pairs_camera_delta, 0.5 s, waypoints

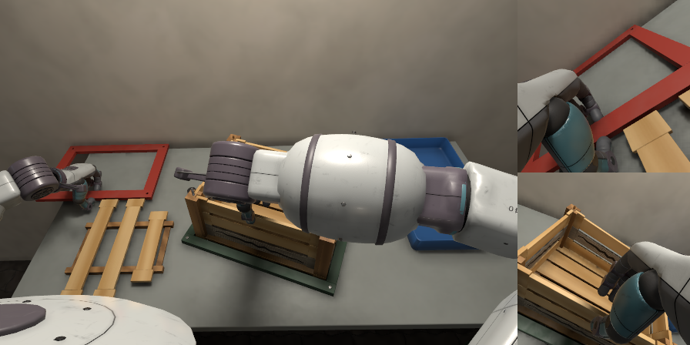R -7 77 731, 3 71 70, 38 -66 65, 36, tips 21 30 154, 30 86 155, 6 86 154. L -510 76 1021, 0 67 74, -1 74 -67, 14, tips 25 -34 133, 26 -80 135, 9 -56 78. Base. Camera 764, -3 -71 -71

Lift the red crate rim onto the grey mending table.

R: position x=+0 y=+0 z=+0 grip=-1 thumb thumb_x=+0 thumb_y=+0 thumb_z=+0 index index_x=+0 index_y=+0 index_z=+0 middle middle_x=+0 middle_y=-1 middle_z=+0 | L: position x=+0 y=+1 z=+1 rotation rx=-1.5 ry=+0.2 rz=-0.2 grip=-14 thumb thumb_x=+1 thumb_y=-11 thumb_z=-3 index index_x=+3 index_y=+15 index_z=-8 middle middle_x=+0 middle_y=+0 middle_z=+0
